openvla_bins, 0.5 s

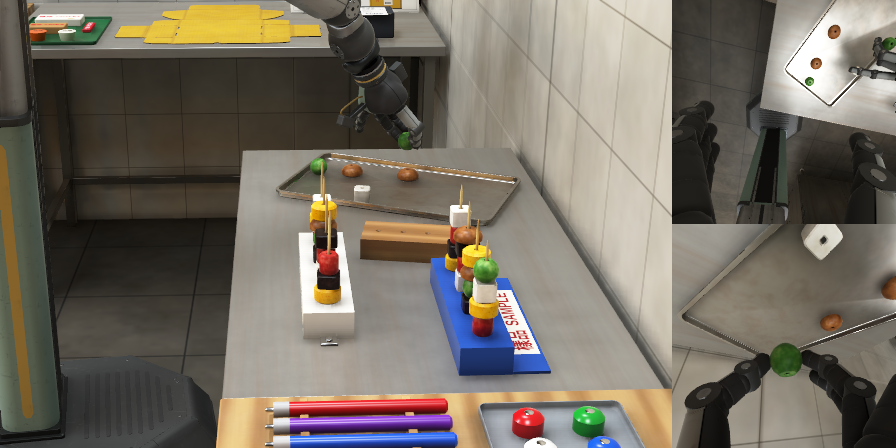R 125 -152 1987, 43 66 62, -60 -30 74, 27, tips 0 -21 144, 23 103 128, 0 24 147, -23 33 147. L -42 -503 2107, -1 93 37, 19 37 -91, 126, tips 0 76 145, 23 -74 147, 0 -74 147, -23 -74 147. Base. Camera 717, 0 -93 -37

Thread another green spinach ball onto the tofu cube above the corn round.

87 131 45 129 174 147 25 128 128 128 128 128 128 128 128 128 128 128 128 128 128 128 128 128 128 255 128 128 128 128 128 128 128 128 128 128 128 128 128 128 128
